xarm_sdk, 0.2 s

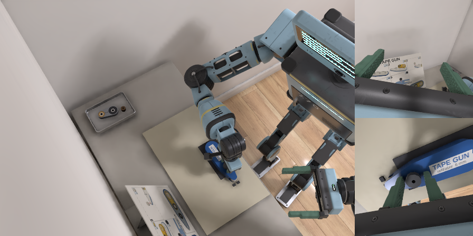R 435 -125 52, -1 -1 -100, -35 -94 1, 38. L 515 118 480, 72 -69 -7, -69 -71 -11, 110. Base. Camera 911 126 1444, -31 -34 -89, -73 69 -2
right.set_servo_cartesian([434.9, -125.2, 52.4, 179.5, 0.3, -20.8])
right.set_gripper_position(296)
left.set_servo_cartesian([515.0, 118.3, 479.9, -122.8, -82.7, -101.3])
left.set_gripper_position(850)
base.move(0.0, 0.0, 0.0)

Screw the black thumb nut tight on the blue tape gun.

right.set_servo_cartesian([434.9, -125.3, 53.4, 179.9, 0.5, 6.7])
left.set_servo_cartesian([515.3, 118.3, 480.0, -122.8, -82.7, -101.2])
base.move(0.1, 0.0, 0.0)
